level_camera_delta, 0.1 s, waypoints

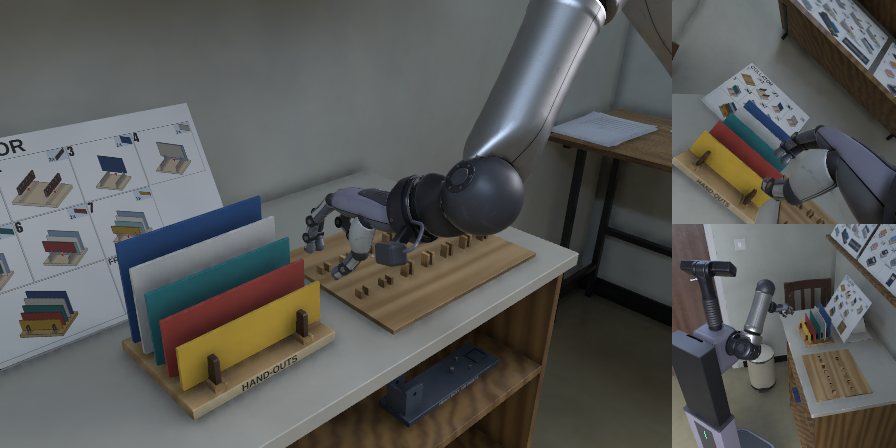R -10 320 578, -40 89 21, -58 -43 69, 28, tips 12 19 105, 20 60 106, 6 60 105, -8 34 56. Base. Camera 524, 0 44 90, 100 0 0

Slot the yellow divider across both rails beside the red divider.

done
